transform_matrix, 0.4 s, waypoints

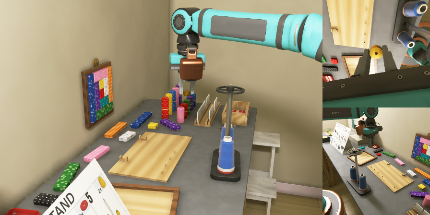R 583 -78 279, 0 1 -100, -78 -62 -1, 26. Base. Camera 30 867 572, 54 -78 -31, -82 -57 0
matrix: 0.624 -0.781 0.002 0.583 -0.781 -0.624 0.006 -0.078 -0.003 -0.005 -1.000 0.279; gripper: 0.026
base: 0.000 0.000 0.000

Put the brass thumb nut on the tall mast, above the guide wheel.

matrix: 0.704 -0.710 -0.007 0.470 -0.710 -0.704 0.001 -0.149 -0.005 0.005 -1.000 0.378; gripper: 0.020
